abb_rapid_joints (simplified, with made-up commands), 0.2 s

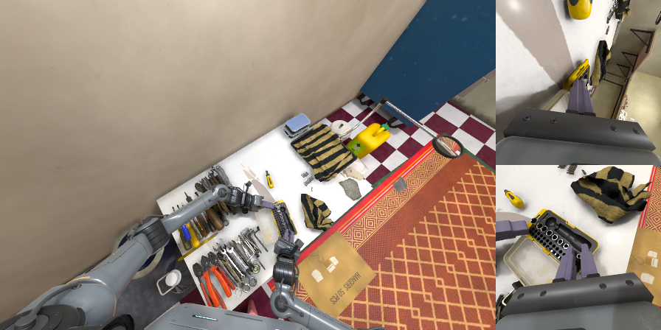R joints -10 30 -74 106 79 -42 -158, 270 -176 46, 68 -20 -71, -30 -96 -1, 15. L joints 22 16 -56 66 -42 7 -84, 390 -84 35, 2 -88 -48, 1 -48 88, 0. Torso joints 139. Base. Camera 220 8 881, 41 6 -91, 14 -99 0
T_ROB_R: MoveAbsJ [-10.3,29.7,-74.5,105.6,79.0,-41.6,-158.3], v10, fine, tool0;
T_ROB_R: g_MoveTo 14.5;
T_ROB_L: MoveAbsJ [22.0,16.3,-56.2,65.6,-42.5,7.4,-84.4], v10, fine, tool0;
T_ROB_L: g_MoveTo 0.0;
Set_torso [139.3];
Set_base [0.0,0.0,0.0];

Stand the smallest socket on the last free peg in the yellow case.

T_ROB_R: MoveAbsJ [-10.4,29.7,-74.5,105.7,79.1,-41.5,-158.4], v10, fine, tool0;
T_ROB_R: g_MoveTo 22.6;
T_ROB_L: MoveAbsJ [21.8,16.3,-56.6,65.4,-42.1,6.4,-84.7], v40, fine, tool0;
T_ROB_L: g_MoveTo 0.2;
